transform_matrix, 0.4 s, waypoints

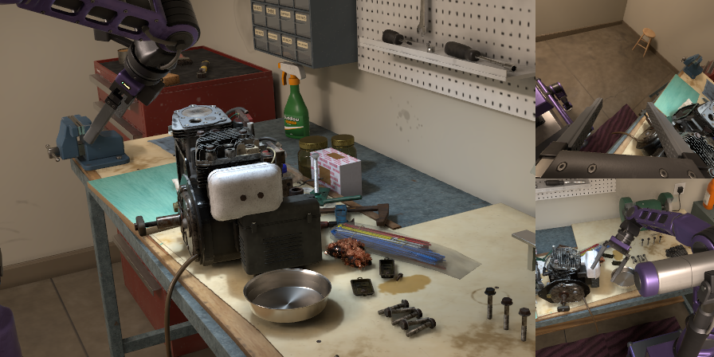R 302 288 335, -36 63 -69, 72 65 22, 80. Camera 34 -1009 663, 37 87 -32, 91 -41 -7
matrix: -0.591 0.724 -0.357 0.302 0.421 0.654 0.629 0.288 0.688 0.221 -0.691 0.335; gripper: 0.080

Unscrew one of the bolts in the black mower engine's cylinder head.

matrix: -0.906 0.407 -0.120 0.374 0.369 0.895 0.250 0.300 0.209 0.182 -0.961 0.295
